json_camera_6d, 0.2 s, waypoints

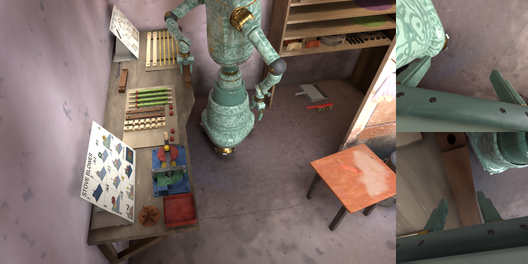R -80 -421 1996, 5 69 72, 100 -8 1, 54. L 397 -132 1991, -3 67 74, 31 71 -63, 110. Base. Camera 2020, -4 -68 -73
{"right": {"position": [-0.080, -0.421, 1.996], "rotation": [-0.069, -0.715, 0.696, 0.996, -0.084, 0.012], "gripper": 0.054}, "left": {"position": [0.397, -0.132, 1.991], "rotation": [0.951, -0.212, 0.227, 0.309, 0.714, -0.628], "gripper": 0.110}, "base": [0.000, 0.000, 0.000]}

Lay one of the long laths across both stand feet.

{"right": {"position": [-0.108, -0.447, 2.001], "rotation": [-0.069, -0.687, 0.723, 0.992, -0.121, -0.020], "gripper": 0.054}, "left": {"position": [0.397, -0.132, 1.991], "rotation": [0.951, -0.212, 0.227, 0.309, 0.714, -0.629], "gripper": 0.110}, "base": [0.000, 0.000, 0.000]}
